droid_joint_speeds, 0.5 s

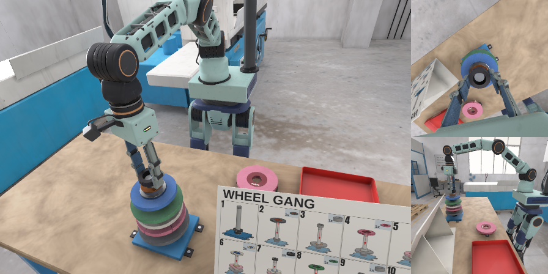R joints -16 52 -24 51 19 79 -167, 680 61 247, 1 0 -100, -29 -96 0, 52. Torso joints 440. Base. Camera 1015 385 662, -73 -34 -59, -36 93 -9

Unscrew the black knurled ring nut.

[0.00, 0.01, 0.00, 0.00, -0.01, -0.01, -0.01, 0.33, 0.000, 0.000, 0.000, 0.000]
